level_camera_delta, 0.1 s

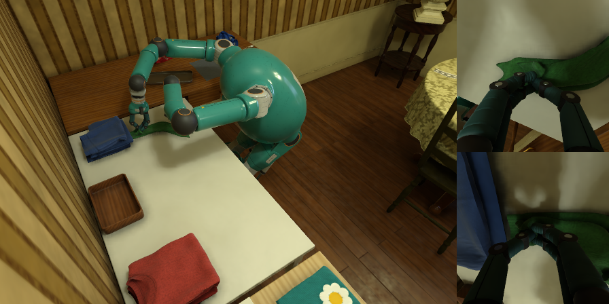R -430 924 1096, -14 99 -9, 84 17 51, 0, tips 0 -4 146, 12 6 147, -12 6 147. L -244 923 1104, 1 100 0, -90 1 44, 0, tips 0 7 145, 12 -2 145, -12 -1 146. Base. Camera 958, 0 71 71, 100 1 0

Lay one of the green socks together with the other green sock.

R501504499500500500500t500530480i500475486m500476486 L500505500t500472482i500520488m500521487 B500500500
